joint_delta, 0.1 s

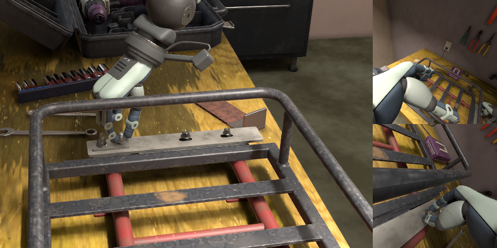R joints 123 -13 -23 74 -23 -10 18, 671 -195 991, 0 0 -100, 100 3 0, 4, tips 13 28 105, 13 50 105, 6 38 58, -8 36 51. L joints 158 49 66 103 57 -15 31, 517 159 1351, 33 -78 -53, -86 -48 17, 81, tips 13 10 103, 18 -89 104, 3 -89 105, -11 -90 102. Torso joints 756. Camera 1046 505 1470, -50 -71 -50, -83 56 2

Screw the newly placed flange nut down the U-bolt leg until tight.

R500500500500500499500506t501496500i499503500m500500500r500500499
